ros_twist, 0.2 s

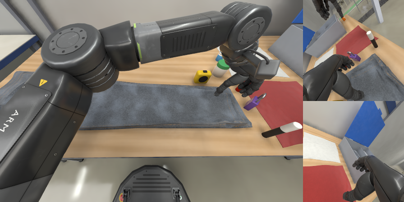R 399 -528 202, 24 -20 -95, 73 -61 31, 78, tips 15 0 124, 21 93 126, 4 93 125, -13 93 122, -27 92 108. L 451 -281 73, 0 -2 -100, 0 100 -2, 78, tips 15 0 124, 21 -93 125, 4 -93 125, -12 -93 122, -27 -91 108. Base. Head 0 38. Camera 229 -3 350, 56 0 -83, 0 -100 0

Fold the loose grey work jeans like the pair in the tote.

right_twist: {linear: {x: 0.000, y: 0.000, z: 0.000}, angular: {x: 0.00, y: 0.00, z: 0.00}}
right_gripper: {position: 0.078}
right_thumb: {thumb_x: 0.000, thumb_y: 0.000, thumb_z: 0.000}
right_index: {index_x: 0.000, index_y: 0.000, index_z: 0.000}
right_middle: {middle_x: 0.000, middle_y: 0.000, middle_z: 0.000}
right_ring: {ring_x: 0.000, ring_y: 0.000, ring_z: 0.000}
right_little: {little_x: 0.000, little_y: 0.000, little_z: 0.000}
left_twist: {linear: {x: -0.008, y: 0.005, z: -0.024}, angular: {x: 0.00, y: 0.00, z: 0.00}}
left_gripper: {position: 0.078}
left_thumb: {thumb_x: 0.000, thumb_y: 0.000, thumb_z: 0.000}
left_index: {index_x: 0.000, index_y: 0.000, index_z: 0.000}
left_middle: {middle_x: 0.000, middle_y: 0.000, middle_z: 0.000}
left_ring: {ring_x: 0.000, ring_y: 0.000, ring_z: 0.000}
left_little: {little_x: 0.000, little_y: 0.000, little_z: 0.000}
cmd_vel: {linear: {x: 0.000, y: 0.000}, angular: {z: 0.00}}
head: {pan: 0.00, tilt: 0.00}
